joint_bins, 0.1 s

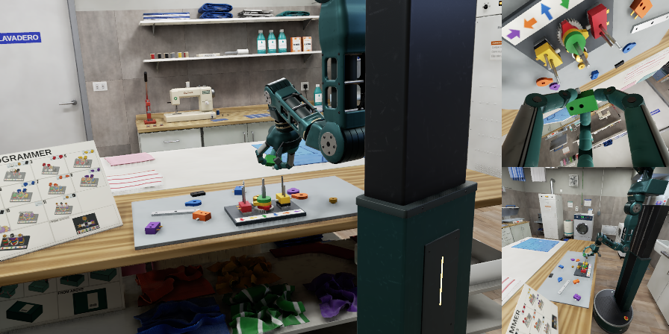R joints 5 -8 127 -18 -112 -20, 423 -77 177, 70 -15 -70, 71 29 65, 32, tips 0 -24 152, 20 12 151, -22 13 152. Torso joints 835. Base. Camera -599 735 473, 79 -57 -23, -59 -80 -5

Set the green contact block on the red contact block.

116 132 124 108 127 97 28 128 128 128 128 128 128 128 128 127 128 128 128 128
